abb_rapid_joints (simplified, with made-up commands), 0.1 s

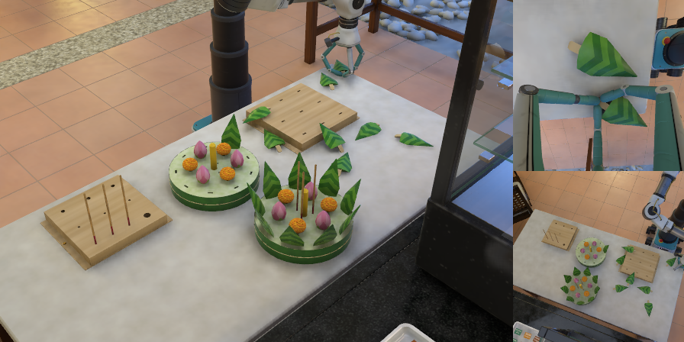R joints 64 13 -98 93 63 -79 -61, 492 81 -22, 0 0 -100, -83 55 0, 5, tips 0 -4 165, 10 5 167, -11 4 167. Torso joints 455. Base. Camera 1684 -1336 1056, -59 51 -62, 66 75 -1
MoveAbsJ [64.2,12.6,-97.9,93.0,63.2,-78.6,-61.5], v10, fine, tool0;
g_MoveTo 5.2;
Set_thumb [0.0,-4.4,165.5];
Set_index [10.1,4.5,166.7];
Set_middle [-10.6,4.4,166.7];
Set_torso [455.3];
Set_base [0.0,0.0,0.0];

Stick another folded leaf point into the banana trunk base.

MoveAbsJ [65.2,13.3,-97.2,94.6,63.9,-79.7,-61.1], v80, fine, tool0;
g_MoveTo 0.0;
Set_thumb [0.0,-3.6,165.5];
Set_index [6.3,3.4,165.4];
Set_middle [-6.1,3.3,165.5];
